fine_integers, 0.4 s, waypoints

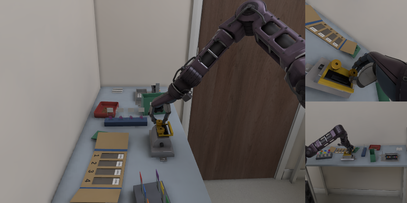R 428 -412 90, 1 0 -100, 97 -23 1, 18, tips 12 24 104, 20 55 105, 5 54 105, -8 34 52, -17 33 46. Base. Camera 518 272 476, -8 -91 -41, -100 8 3
42800,-41165,8959,24603,19466,64,1751,1231,2414,10404,1950,5475,10490,488,5375,10451,-810,3354,5175,-1734,3348,4640,0,0,0

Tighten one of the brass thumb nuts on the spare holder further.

42809,-41194,8824,28324,13524,-35,249,1635,5406,9061,1734,3936,9956,468,4081,9930,-804,3344,4858,-1761,3427,4331,4,-18,0
